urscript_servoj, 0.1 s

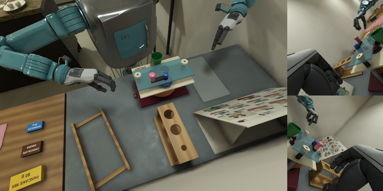R joints 130 97 -114 133 115 -33 -26, 424 -251 201, 33 38 -87, 56 66 50, 36, tips 15 21 125, 24 72 126, 6 72 125. L joints 112 75 -101 108 145 -39 -58, 496 221 203, 21 -45 -87, -37 79 -50, 0, tips 20 -44 80, 18 -44 123, 6 -44 75. Torso joints 262. Base. Camera 741 -244 603, -46 20 -87, 52 85 -8
servoj([2.2687, 1.7009, -1.9955, 2.3131, 2.0067, -0.5713, -0.4517]) # right
rq_move(160) # right
set_thumb([0.015, 0.021, 0.125]) # right
set_index([0.024, 0.072, 0.126]) # right
set_middle([0.006, 0.072, 0.125]) # right
servoj([1.9532, 1.3145, -1.7610, 1.8934, 2.5272, -0.6796, -1.0136]) # left
rq_move(255) # left
set_thumb([0.020, -0.044, 0.080]) # left
set_index([0.018, -0.044, 0.123]) # left
set_middle([0.006, -0.044, 0.075]) # left
set_torso([0.262])
set_base([0.000, 0.000, 0.0000])

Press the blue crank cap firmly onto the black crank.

rq_move(161) # right
set_thumb([0.015, 0.022, 0.125]) # right
set_index([0.024, 0.072, 0.125]) # right
servoj([1.9534, 1.3137, -1.7612, 1.8933, 2.5267, -0.6797, -1.0127]) # left
set_thumb([0.020, -0.041, 0.098]) # left
set_index([0.016, -0.066, 0.128]) # left
set_middle([0.005, -0.045, 0.087]) # left
set_base([0.000, 0.000, -0.0001])
